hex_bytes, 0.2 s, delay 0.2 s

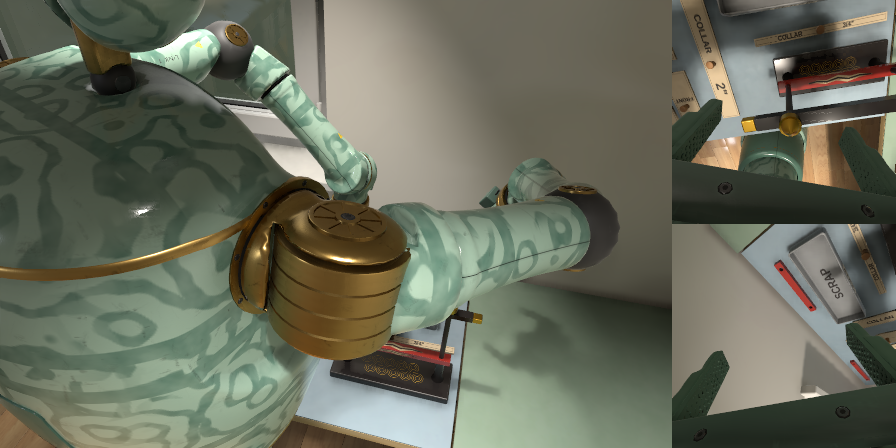R 288 671 801, -18 84 51, -65 29 -70, 110. L 18 718 765, -1 100 1, 78 1 -63, 110. Base. Camera 1032, -1 64 77, 100 1 0

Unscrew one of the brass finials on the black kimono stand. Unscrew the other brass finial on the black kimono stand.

800800800800800800000800800800800800800000800800800
